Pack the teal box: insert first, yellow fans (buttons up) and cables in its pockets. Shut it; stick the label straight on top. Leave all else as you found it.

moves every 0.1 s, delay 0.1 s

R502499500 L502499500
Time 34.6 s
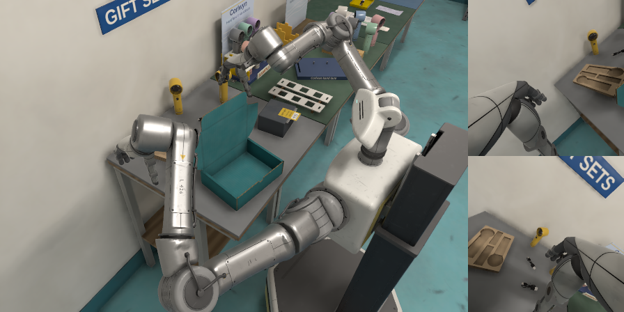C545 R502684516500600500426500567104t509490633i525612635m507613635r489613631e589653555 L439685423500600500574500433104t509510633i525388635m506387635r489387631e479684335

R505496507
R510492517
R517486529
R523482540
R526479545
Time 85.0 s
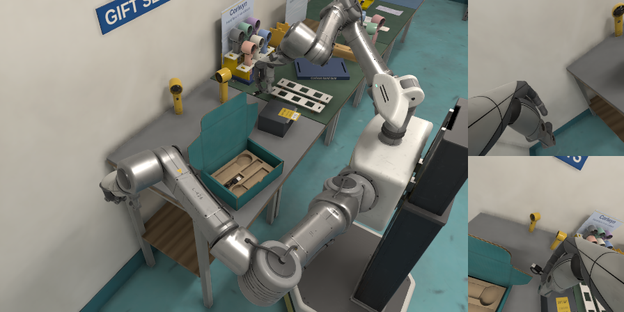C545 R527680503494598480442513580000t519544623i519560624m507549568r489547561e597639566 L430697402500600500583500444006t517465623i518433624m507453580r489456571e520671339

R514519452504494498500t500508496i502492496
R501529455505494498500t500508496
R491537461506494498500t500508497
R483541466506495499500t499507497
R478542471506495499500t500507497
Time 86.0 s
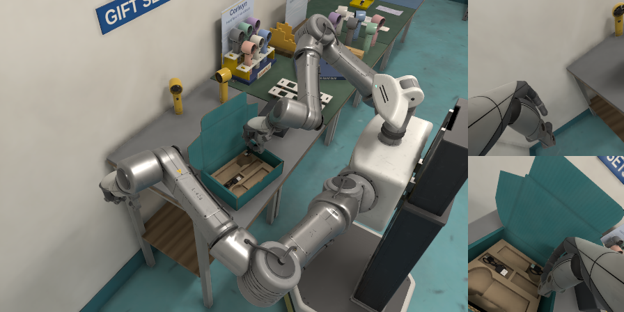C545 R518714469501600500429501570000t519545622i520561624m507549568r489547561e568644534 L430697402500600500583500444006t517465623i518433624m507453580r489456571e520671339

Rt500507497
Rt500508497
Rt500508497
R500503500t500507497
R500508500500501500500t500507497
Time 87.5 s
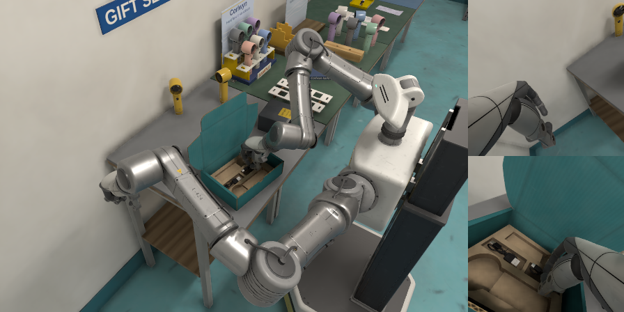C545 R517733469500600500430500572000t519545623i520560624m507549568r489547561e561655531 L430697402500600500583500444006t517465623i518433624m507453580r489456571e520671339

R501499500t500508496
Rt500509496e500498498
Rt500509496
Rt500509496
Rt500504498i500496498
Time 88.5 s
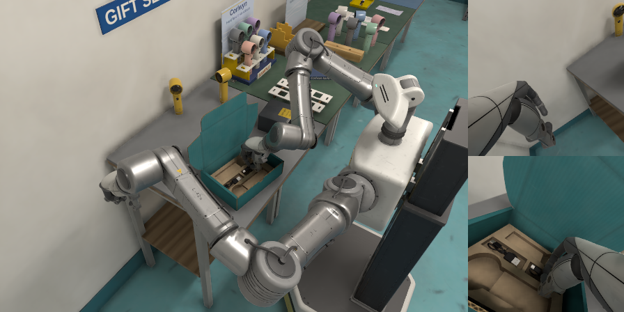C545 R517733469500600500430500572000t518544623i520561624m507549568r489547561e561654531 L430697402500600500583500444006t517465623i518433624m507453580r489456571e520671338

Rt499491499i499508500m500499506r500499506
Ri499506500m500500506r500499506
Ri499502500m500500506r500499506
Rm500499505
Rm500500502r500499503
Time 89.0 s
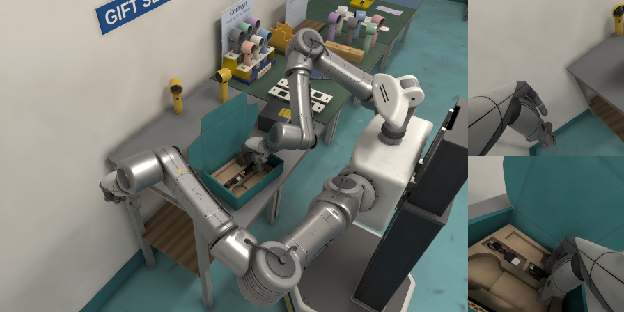C545 R517733469500600500430500572007t517535622i518567624m507548577r489544570e561654531 L430697402500600500583500444006t517465623i518433624m507453580r489456571e520671338

Rm500500502
hold
Rr500500501
Rm500500501
R501496500
R501490500
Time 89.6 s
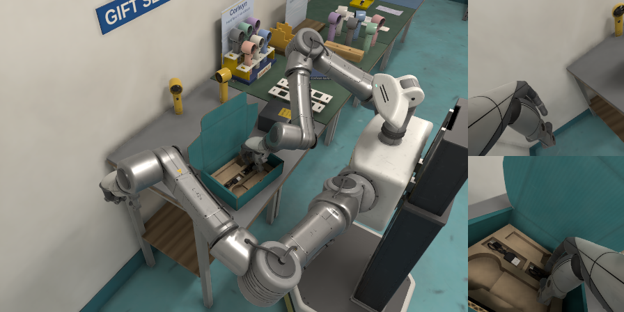C545 R517733469500600500430500572007t517534622i518567624m507547579r489544571e561654531 L430697402500600500583500444006t517465623i518433624m507453580r489456571e520671338

R502478500
R504463499
R508453502
R514451510
R519451517
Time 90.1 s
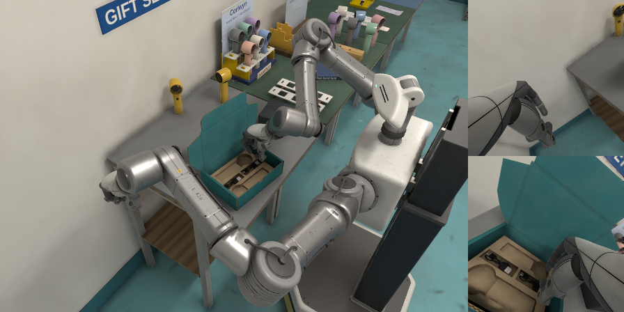C545 R519716469499600500430500572007t517534622i518567624m507547580r489544572e566647532 L430697402500600500583500444006t517465623i518433624m507453580r489456571e520671338

R522453521500499500500
R523454524
R522455526500500499500e535478522
R516457529e541473518
R507459534500500499500e538480519
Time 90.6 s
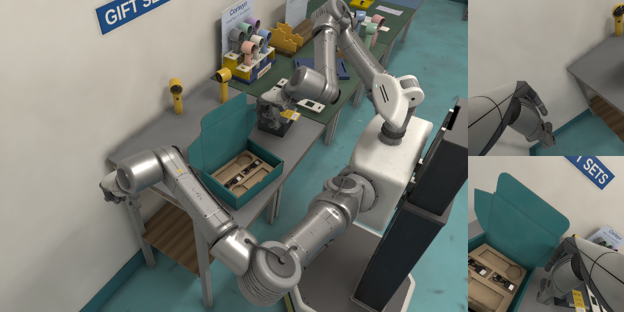C545 R530690483499600499430500571007t517534622i518567624m507547580r489544572e587631546 L430697402500600500583500444006t517465623i518433624m507453580r489456571e520671339

R493467538e524495521
R478479540
R465491538
R459499534501501500500
R456505530501501500500
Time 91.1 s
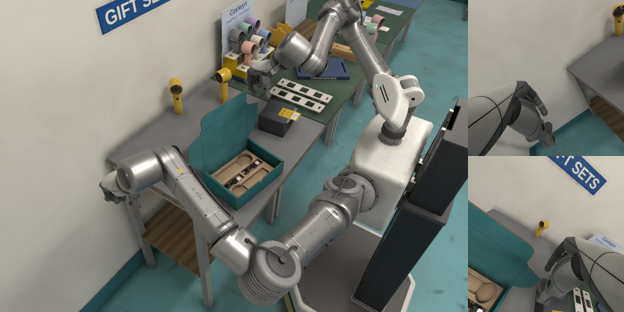C545 R519680501501600499430501571007t517534622i518567624m507547580r489544572e593632554 L430697402500600500583500444006t517465623i518433624m507453580r489456571e520671339

R454506526
R451506521
R449504513e473514484
R454503503501500502500
R466499494
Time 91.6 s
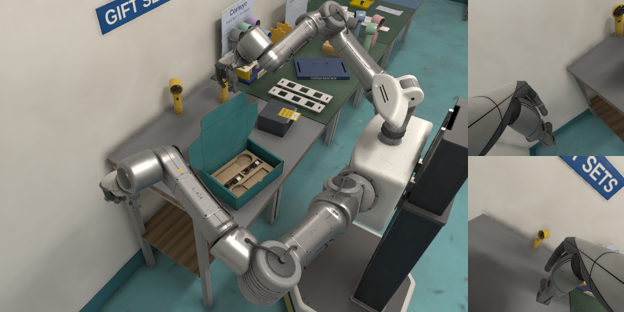C545 R493682512502600499430502572007t517534622i518567624m507547580r489544572e581641552 L430697402500600500583500444006t517465623i518433624m507453580r489456571e520671338

R480498492
R492499495
R499500498500500502500
hold
R502499500
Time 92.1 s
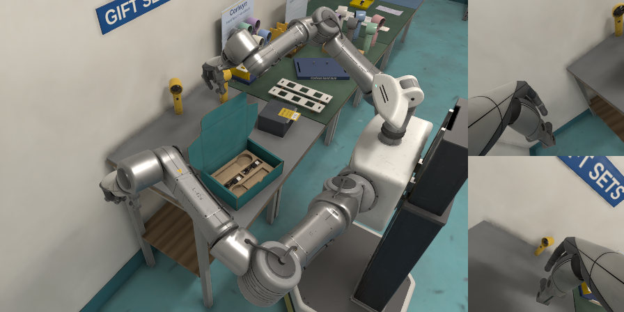C545 R485682510500600500430500572007t517534622i518567624m507547580r489544572e575643546 L430697402500600500583500444006t517465623i518433624m507453580r489456571e520671338

B502503500
B509513500
B518525500
B527536499
B531542499
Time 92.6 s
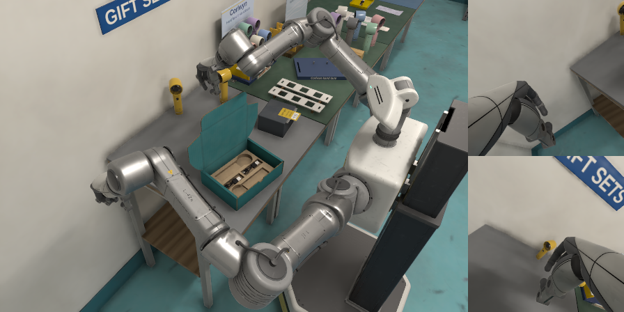C545 R475682506499600500430500572007t517534622i518567624m507547580r489544572e564643542 L420697398500600500583500444006t517465623i518433624m507453580r489456571e509671335

B532544499
B528540500
B522531500
B514519500
hold
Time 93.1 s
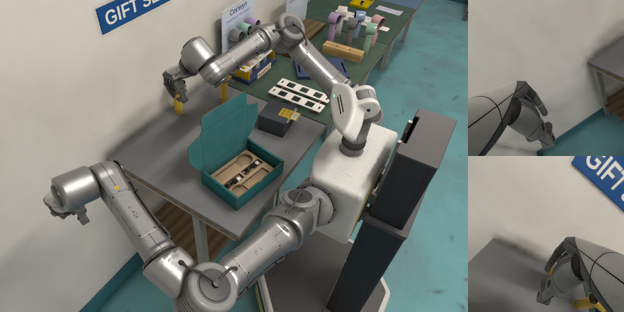C545 R452683498500600500430500572007t517534622i518567624m507547580r489544572e543643534 L397697390501600500582500443006t517465623i518433624m507453580r489456571e488671327

hold
hold
hold
hold
hold
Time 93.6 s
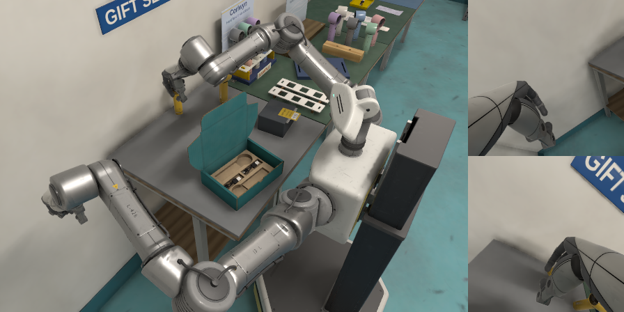C545 R453682498500600500430500572007t517534622i518567624m507547580r489544572e543643534 L398697391500600500582500443006t517465623i518433624m507453580r489456571e488671327

hold
hold
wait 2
Rt500500501i500500501m500500501
Rt499494506i499508507m499500509
Rt496480512i499523512m498507529
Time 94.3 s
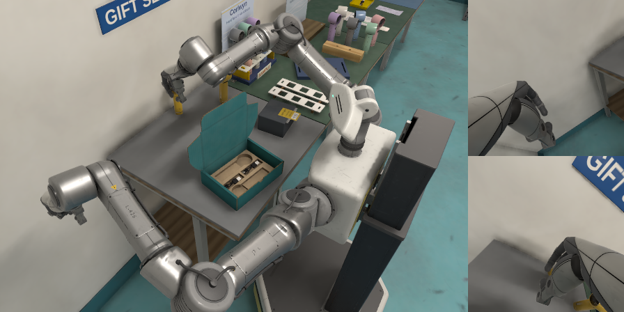C545 R453682498500600500430500572007t517534622i518568624m507547580r489544572e543643534 L398697390500600500583500443006t517465623i518433624m507453580r489456571e487671327

Rt493465511i505537510m497539550
Rt494464505i508534504m499560544
Ri506520499m500548524
Rt498488498i504508499m503528504
Rm502513500
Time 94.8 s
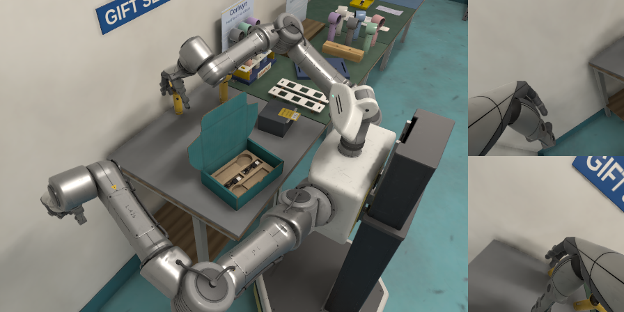C545 R453682498500600500430500572094t509495634i524610636m505600635r489544572e543643534 L398697391500600500583500443006t517465623i518433624m507453580r489456571e487671327

hold
hold
R502493504502498504500t501504501i500499500m500495500
R502486507503495508500t501508501i500496500m500491500
R503479511505493511500t502510501i500493500m500489500
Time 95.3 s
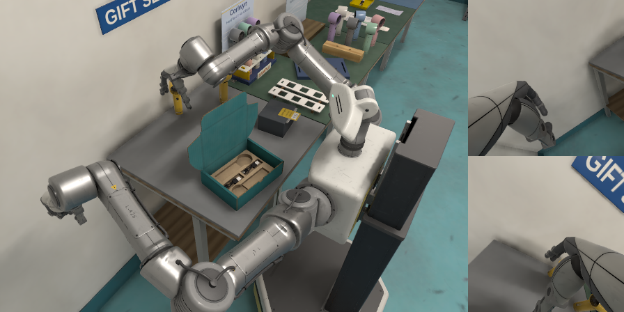C545 R453681499496600502429496570100t509493634i525608636m507609635r489544572e545642537 L398697390500600500582500443006t517465623i518433624m507453580r489456571e487671327

R503475513506491514500t502510500i500495499m500489500
R502474514507490515500t501509500m500490500
R502475514507490515500t501507500i500496499m500495500
R502476514507491515500t500503500i500498500m500497500
R502477514507490515500t500502500i501497500
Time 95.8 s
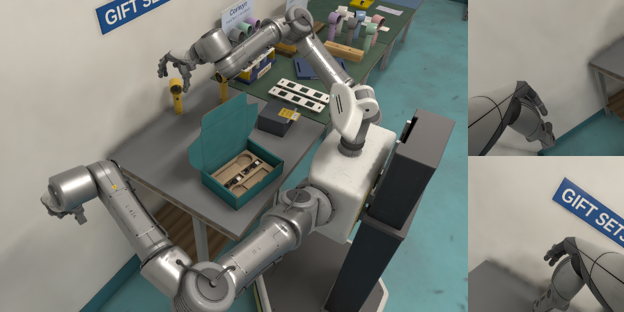C545 R452669506473596510423472557075t511506634i525600636m507595635r489544572e553641545 L398697391500600500583500443006t517465623i518433624m507453580r489456571e487671327

R502479514507490515500i501497500e518505521
R503480514507490515500
R503480513508489514500i500497500
R503481513508489514500t500502500i499500500m500498500
R503482514508489514500t500511499i499496500m500494499r500500498
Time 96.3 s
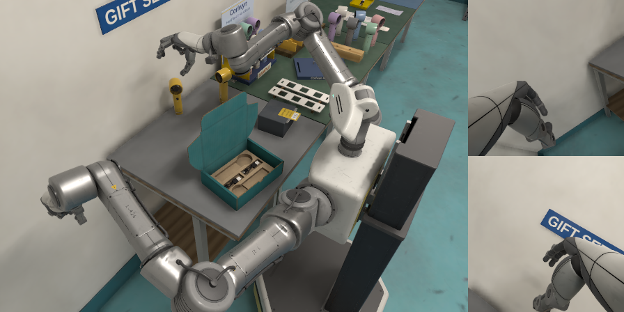C545 R451656514444581515426442534071t512508634i526595636m507594636r489544572e565645560 L398697391500600500582500443006t517465623i518433624m507453580r489456571e487671327

R503484514509489513500t500500499i500499500m501500500r500499500
R503485514509489513500m500502500
R503486513509489513500t499494500r500500501e513518519
R503487513510489512500
R503488513511489512500
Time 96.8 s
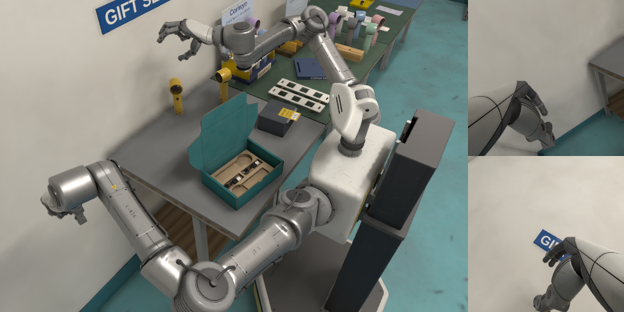C545 R451648520425565514436424512069t512509634i526594636m507593635r489543571e572652568 L398697391500600500582500443006t517465623i518433624m507453580r489456571e487671327

R502490513510488511500
R502491513511488511500
R503493513511488511500
R504494512512489510500
R504495512513489509500
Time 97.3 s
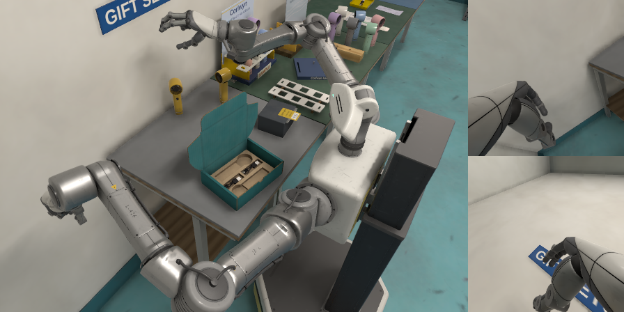C545 R452642526411545509454413482070t512508634i526594636m507594635r489543571e577665577 L398697391500600500582500443006t517465623i518433624m507453580r489456571e487671327

R504497511513489509500
R504499511513489508500
R503501511514489507500
R504502510515490507500
R504503509515490506500
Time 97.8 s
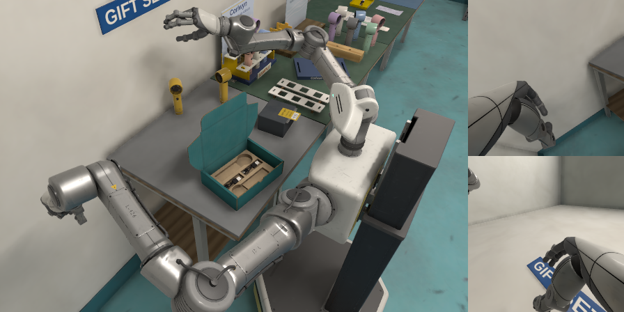C545 R453641532404529499475417450070t512508634i526594636m507594635r489543571e578681583 L398697391500600500583500443006t517465623i518433624m507453580r489456571e487671327

R504505508515490505500
R505506507516490505500
R505507506516491505500
R505508506516492504500
R505510505517492503500
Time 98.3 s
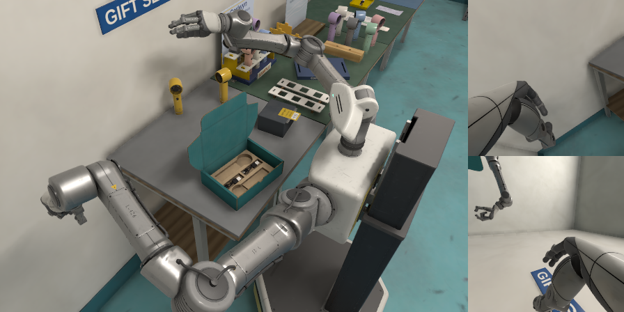C545 R455644535403522491491433427070t512508634i526594636m507594635r489543571e577688584 L398697391500600500583500443006t517465623i518433624m507453580r489456571e487671327

R506511505518493503500
R506512504518493503500
R506513504518494502500
R505513503517494501500
R506513502518494501500
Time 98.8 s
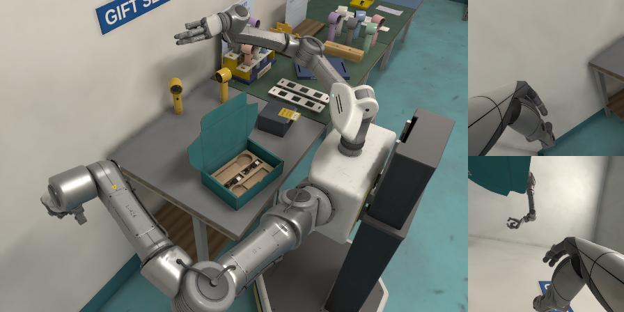C545 R457650537403520486505460408070t512508634i526594636m507594635r489543571e577688584 L398697391500600500583500443006t517465623i518433624m507453580r489456571e488671327

R506513502518494500500
R505514503518495500500
R505513502519495500500
R504514502519496499500
R504513501519496498500
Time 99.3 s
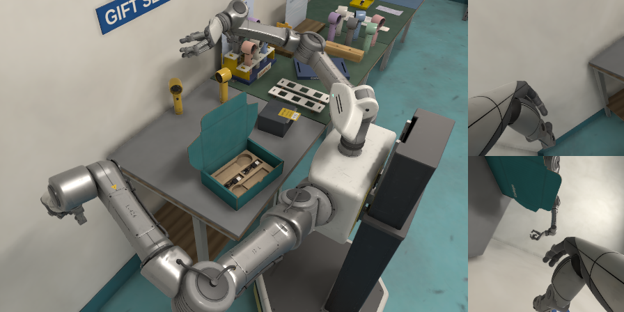C545 R459659538405525483517497401070t512508634i526594636m507594635r489543571e577681583 L398697391500600500583500444006t517465623i518433624m507453580r489456571e487671327

R504513501519496498500
R504513501519496498500
R504513501518497497500
R504513500518498496500
R503513499519498496500
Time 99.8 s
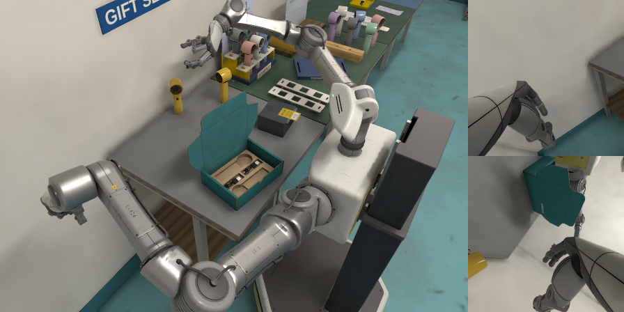C545 R461666538406532486523526406070t512508634i526594636m507594635r489543571e577675581 L398697391500600500583500444006t517465623i518433624m507453580r489456571e487671327

R503512499519498496500
R502512499519498496500
R502512498519499495500
R502512498519500495500
R502512497519500495500
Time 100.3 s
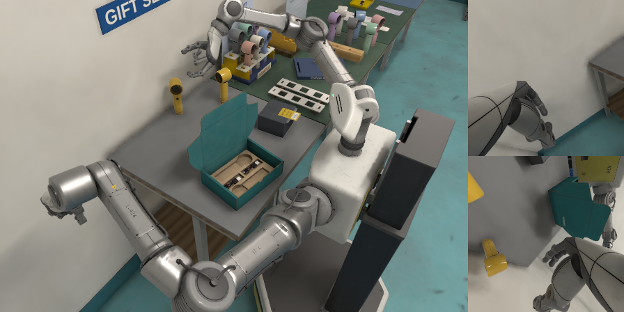C545 R461674538409542496529555422070t512508634i526594636m507594635r489543571e575665577 L398697391500600500583500444006t517465623i518433624m507453580r489456571e487671327

R501512497518500495500
R501512497518501494500
R501511497518502494500
R500511497519502494500
R500511497519502494500
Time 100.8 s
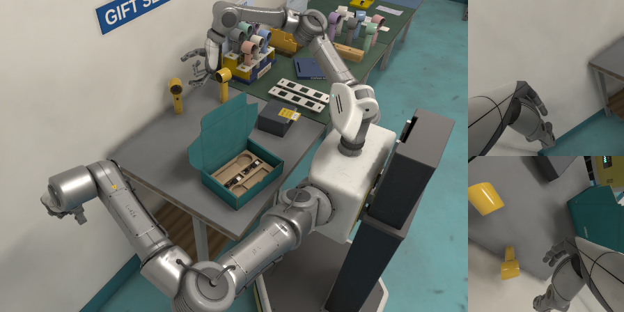C545 R461681538414549513534576444070t512508634i526594636m507594635r489543571e571655570 L398697391500600500583500443006t517465623i518433624m507453580r489456571e487671327

R500511496518502494500
R500510496517502495500
R501506497511502497500
hold
R502499501
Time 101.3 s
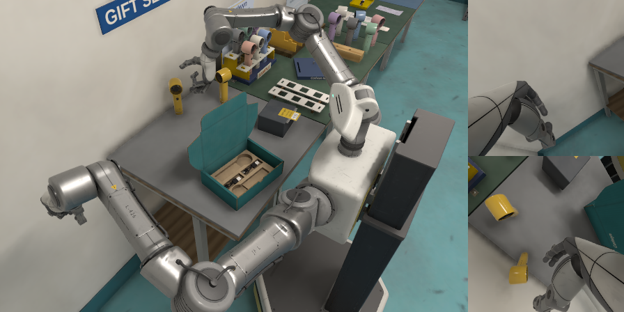C545 R461687536419550531540586468070t512508634i526594636m507594635r489543571e565647561 L398697390500600500583500444006t517465623i518433624m507453580r489456571e487671327

hold
R501500500501500499500
R500504498507501497500
R499509497514502496500
R499511495518503495500
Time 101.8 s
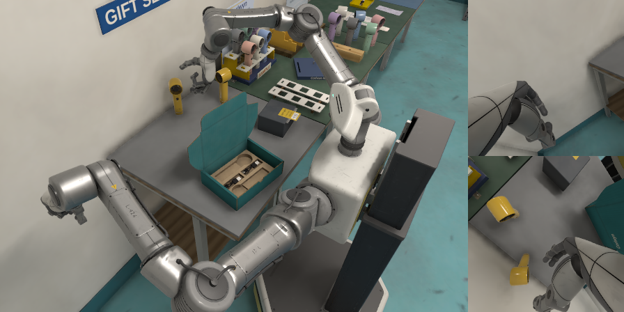C545 R461688537420550533542586471070t512508634i526594636m507594635r489543571e564647560 L398697391500600500583500443006t517465623i518433624m507453580r489456571e487671327

R499511495518504494500
R499511495518504494500
R498511495518504494500
R498511495518505494500
R498511495518505494500
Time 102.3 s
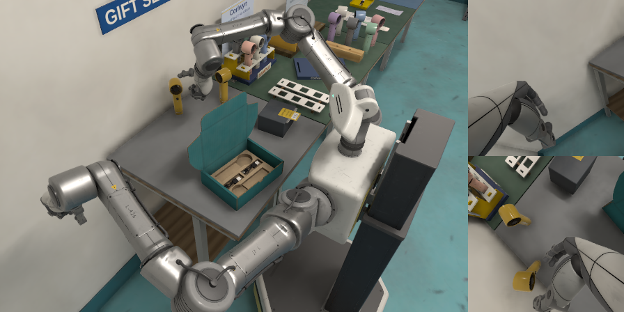C545 R459695535429542556551586500070t512508634i526594636m507594635r489543571e551641543 L398697391500600500583500444006t517465623i518433624m507453580r489456571e487671327

R498511495518505494500
R498511495518505494500
R498512495517505494500
R498512495517505495500
R498510496514504496500
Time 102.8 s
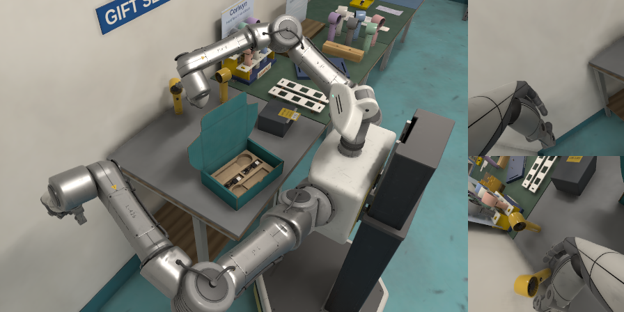C545 R458701533438529573561576522070t512508634i526594636m507594635r489543571e539643526 L398697390500600500583500444006t517465623i518433624m507453580r489456571e487671327

R499507497510503497500
R501503499505502498500
hold
hold
hold
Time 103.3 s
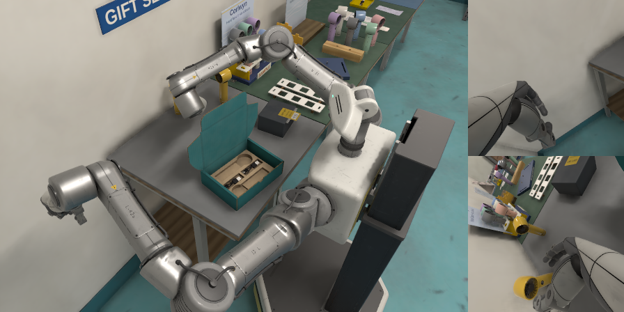C545 R457703532442521579565570529070t512508634i526594636m507594635r489543571e535645521 L398697391500600500582500443006t517465623i518433624m507453580r489456571e487671327

R496501506
R490503512
R486505518
R484506522501500501500
R486505521
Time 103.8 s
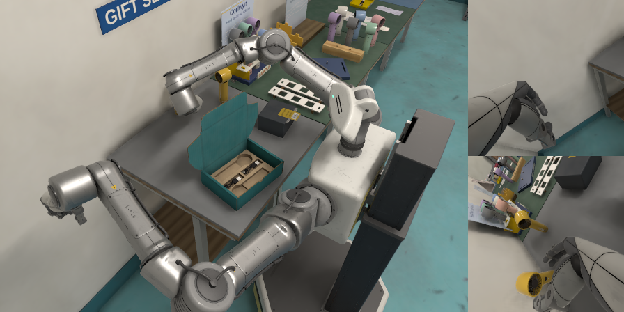C545 R452705538443522579565570528070t512508634i526594636m507594635r489543571e533648522 L398697391500600500583500444006t517465623i518433624m507453580r489456571e487671327

R488504518
R491502515
R493502512
R497501507
hold
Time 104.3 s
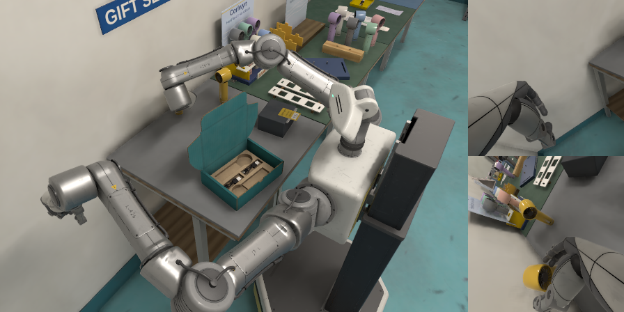C545 R446707546443521579565570529070t512508634i526594636m507594635r489543571e530654523 L398697391500600500583500443006t517465623i518433624m507453580r489456571e487671327

hold
hold
Rt500503500m500498500
Rt501506500i500496500m500495500
Rt501509500i500493500m500492500
Rt502510500i500490500m500489500
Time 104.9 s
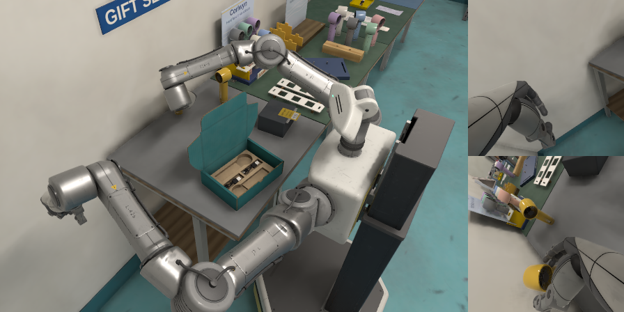C545 R446707546442521579565570529063t512512634i526592636m507591635r489543571e531654523 L398697391500600500583500443006t517465623i518433624m507453580r489456571e487671327

Rt502511500i500489500m500489500
Rt500498500i500489500m500501500
Rt500506499i500498499m500498499r500500499
Rt501515498i499496499m500495498r500500497
Rt502526495i499494498m500489497
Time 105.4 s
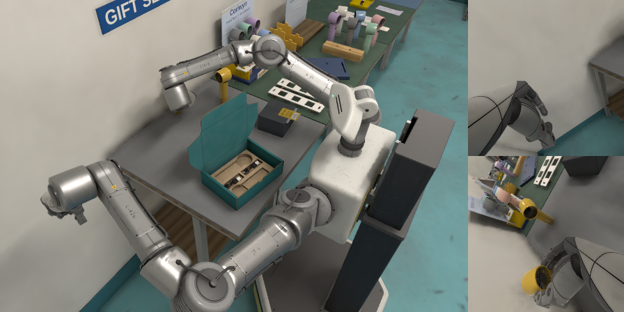C545 R446707546442521579565570529050t513516634i526580636m507585635r489544571e531654523 L398697391500600500583500443006t517465623i518433624m507453580r489456571e487671327

Rt501522495i499491498r500500497
Rt502524494i498484497m500487497r500500497
Rt501523494r500500497
Rt501523494r500500497
Rt502524494r500501497
R501493500t502525494r500501497
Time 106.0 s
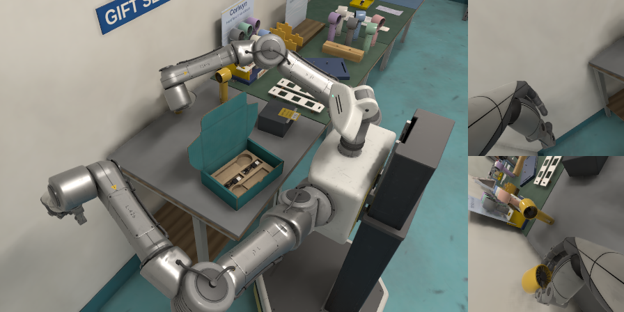C545 R446707546442521579565570529044t514521634i526581635m507580635r489544564e531654523 L398697391500600500583500443006t517465623i518433624m507453580r489456571e487671327

R503486501499500500500t502525494r500501497
R511477502497500501500t502525494
R521471504494501501500t501525494r500501498
R530467507491502502500t501525494
R536467508489502502500t501525494i499486498r499501499e533473523
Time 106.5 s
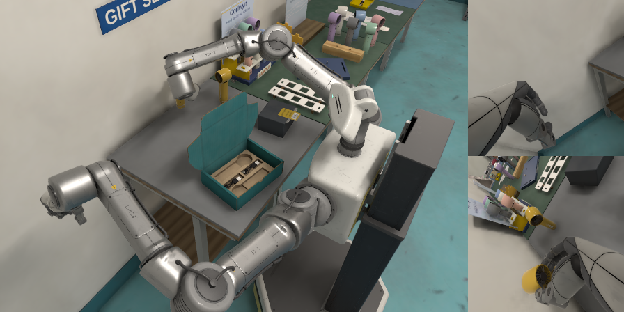C545 R453696548443526578564573522044t514521634i525581635m507580635r489545561e539645529 L398697391500600500582500443006t517465623i518433624m507453580r489456571e487671327

R541466509488502502500t501525494r499501499
R545465507487503502500t501525494
R547465502486504502500t501525494
R548465496486504501500t501525494i498486497
R547467489486504500500t501525494
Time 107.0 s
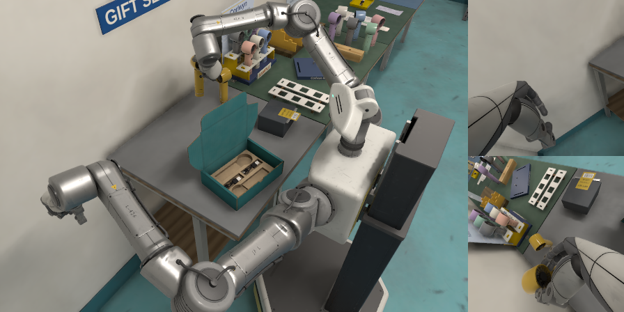C545 R476679549445542572562578501044t514521634i526581636m507580635r488546560e562632543 L398697391500600500582500443006t517465623i518433624m507453580r489456571e487671327

R546469484486504500500t501525494
R546471480486504500500t501525494
R546473477486505500500t501525494
R545474474486505499500t501525494e527490504
R544475472487504499500t501525494e526489501
